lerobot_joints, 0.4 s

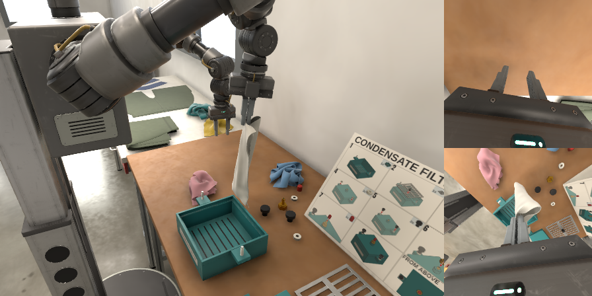R joints 126 26 -119 120 -63 28 -65, 432 -190 1146, -12 0 -99, 91 -40 -11, 2. L joints 92 23 -122 89 -59 3 55, 545 220 907, -1 0 -100, -98 17 1, 40. Torso joints 831. Base. Camera 81 -813 1454, 36 80 -48, 91 -41 0
{"right_j1.pos": 125.8, "right_j2.pos": 25.8, "right_j3.pos": -119.3, "right_j4.pos": 120.2, "right_j5.pos": -63.0, "right_j6.pos": 28.2, "right_j7.pos": -64.7, "right_grip.pos": 2, "left_j1.pos": 91.7, "left_j2.pos": 23.4, "left_j3.pos": -121.5, "left_j4.pos": 88.7, "left_j5.pos": -59.1, "left_j6.pos": 2.7, "left_j7.pos": 55.5, "left_grip.pos": 36, "t1.pos": 831.5, "forward.pos": 0.0, "left.pos": 0.0, "turn_left.pos": 0.0}

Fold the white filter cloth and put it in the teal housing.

{"right_j1.pos": 127.4, "right_j2.pos": 31.9, "right_j3.pos": -121.2, "right_j4.pos": 126.6, "right_j5.pos": -63.5, "right_j6.pos": 28.0, "right_j7.pos": -78.2, "right_grip.pos": 0, "left_j1.pos": 91.6, "left_j2.pos": 23.4, "left_j3.pos": -121.5, "left_j4.pos": 88.6, "left_j5.pos": -59.1, "left_j6.pos": 2.6, "left_j7.pos": 55.4, "left_grip.pos": 36, "t1.pos": 832.2, "forward.pos": 0.0, "left.pos": 0.0, "turn_left.pos": 0.0}
